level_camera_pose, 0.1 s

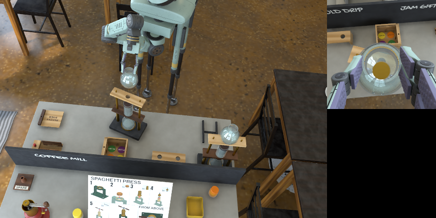R -77 1220 1113, -8 81 -58, -99 0 15, 49. Base. Camera 1730, 7 81 58, 100 -8 0
R481805528492581442401500515049 B500500500

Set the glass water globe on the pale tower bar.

R480807521492581442401500514038
